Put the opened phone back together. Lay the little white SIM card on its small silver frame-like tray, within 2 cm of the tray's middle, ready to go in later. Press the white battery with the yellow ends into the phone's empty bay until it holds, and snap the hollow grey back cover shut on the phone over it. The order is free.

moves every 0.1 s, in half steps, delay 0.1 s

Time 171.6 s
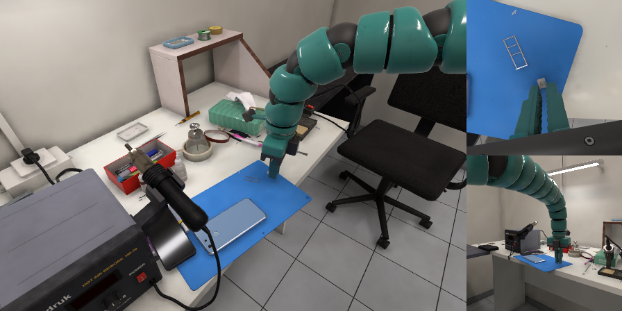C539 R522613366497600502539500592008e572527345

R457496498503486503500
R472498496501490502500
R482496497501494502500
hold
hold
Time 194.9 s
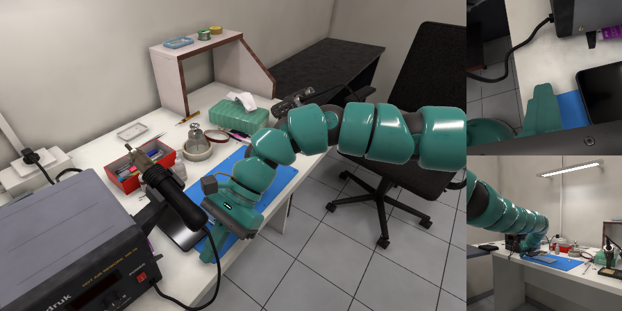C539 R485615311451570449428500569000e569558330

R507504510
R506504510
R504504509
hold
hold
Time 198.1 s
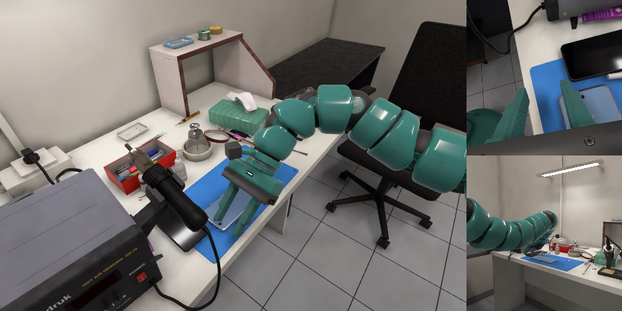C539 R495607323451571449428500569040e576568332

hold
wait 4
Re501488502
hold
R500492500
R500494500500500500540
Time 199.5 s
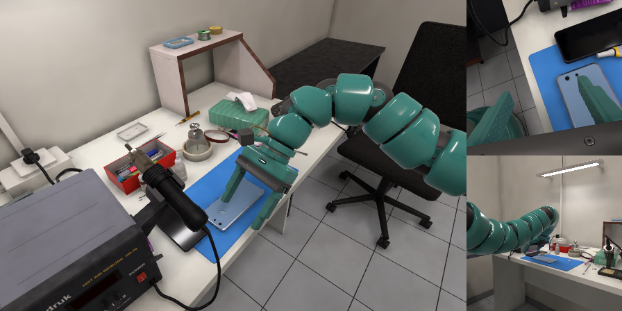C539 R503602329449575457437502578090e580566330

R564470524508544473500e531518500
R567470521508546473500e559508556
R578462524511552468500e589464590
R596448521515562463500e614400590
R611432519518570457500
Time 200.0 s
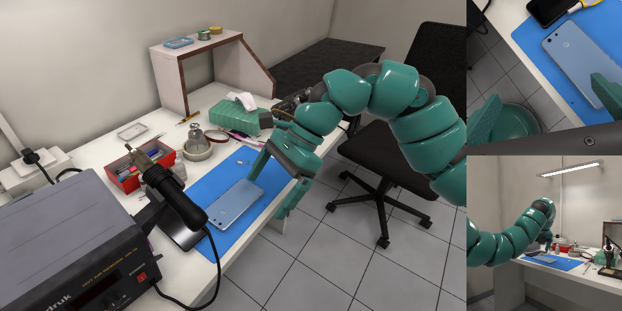C539 R515600337452584474464508593110e587570330

R622414518519578454500
R626402517521580454500e585330538
R616414510520572458500e569342521
R596428506517562463500e549362503
R568444501513546475500e531392494
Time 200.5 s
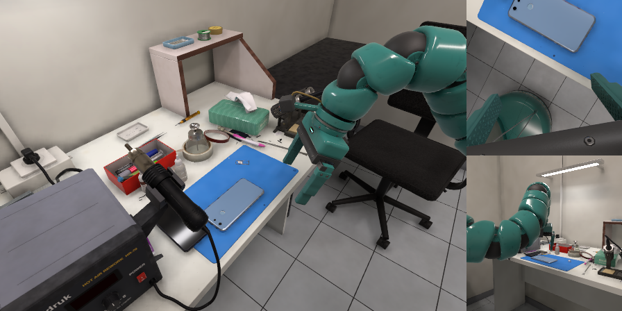C539 R531592342466594495500505600110e600558339

R538466498508526486500e515436492
hold
hold
hold
hold
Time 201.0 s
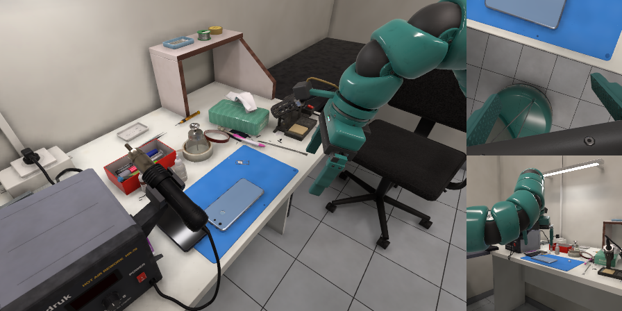C539 R538587342474597505516500599110e605544339

hold
R499498498
hold
hold
hold
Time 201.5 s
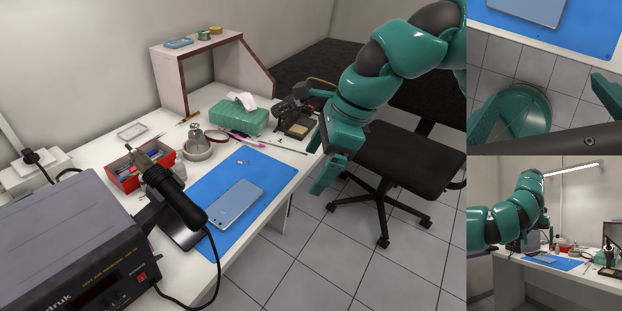C539 R538586342474597505516500599110e604544338

hold
hold
hold
hold
hold
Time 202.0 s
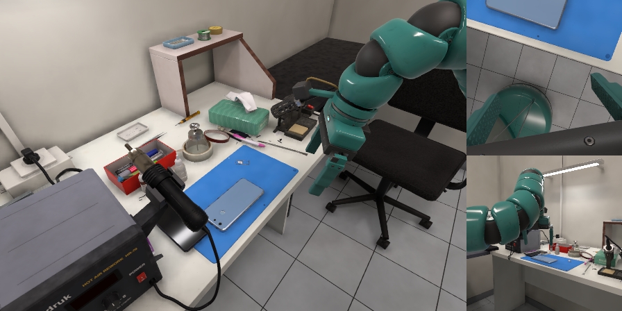C539 R538586342474597505516500599110e604544338

done
